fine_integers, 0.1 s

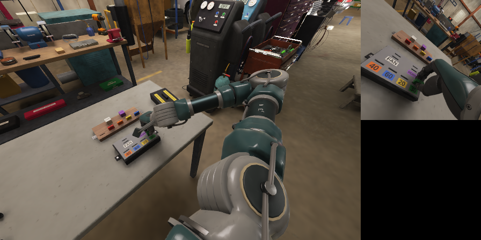R 438 -306 67, 11 -2 -99, 98 -18 11, 3, tips 15 37 124, 24 55 126, 7 55 125, -9 41 57, -22 41 52. Base. Camera 97 -70 550, 40 -57 -72, -82 -57 0
43751,-30551,6720,23539,19531,1079,330,1500,3679,12428,2397,5490,12599,743,5528,12478,-943,4076,5735,-2153,4102,5189,0,0,0

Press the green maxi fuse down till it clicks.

43569,-30570,5472,23582,19543,1033,0,1692,5789,11573,2098,4211,12095,598,4557,12002,-997,4132,5681,-2138,4152,5134,0,1,3
